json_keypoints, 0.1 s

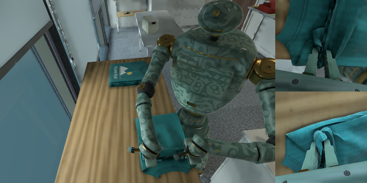R 542 -47 831, -17 -16 -97, -70 -67 24, 14. L 414 101 828, -21 -18 -96, -70 -66 27, 15. Base. Camera 838 147 1617, -57 -47 -68, -60 80 -4
{"right": {"points": [563.0, -27.9, 947.1, 554.2, -35.8, 826.5, 530.0, -58.8, 834.6]}, "left": {"points": [438.4, 122.5, 943.0, 401.5, 89.3, 832.4, 425.6, 112.2, 822.9]}, "base": [0.0, 0.0, 0.000]}

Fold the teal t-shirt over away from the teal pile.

{"right": {"points": [566.2, -24.1, 949.4, 558.9, -30.9, 828.3, 531.5, -57.0, 837.7]}, "left": {"points": [441.0, 125.0, 944.5, 402.6, 90.3, 834.5, 429.8, 116.0, 823.8]}}
